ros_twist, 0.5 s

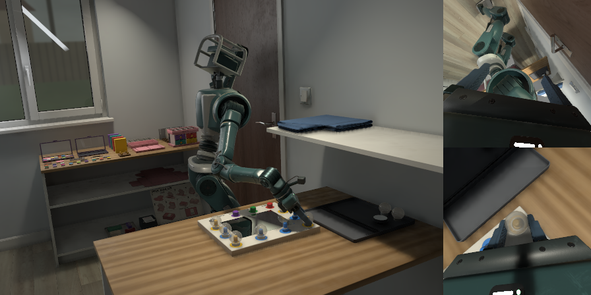R 212 -747 45, 60 -17 -78, -23 -97 3, 43. L 101 362 418, 14 -57 -81, 84 -37 40, 110. Base. Camera -270 -2020 618, 14 97 -21, 99 -15 -6

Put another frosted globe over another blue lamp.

right_twist: {linear: {x: 0.000, y: 0.000, z: 0.004}, angular: {x: 0.01, y: 0.00, z: 0.00}}
right_gripper: {position: 0.054}
left_twist: {linear: {x: 0.000, y: 0.000, z: 0.000}, angular: {x: 0.00, y: 0.00, z: 0.00}}
left_gripper: {position: 0.110}
cmd_vel: {linear: {x: 0.000, y: 0.000}, angular: {z: 0.000}}
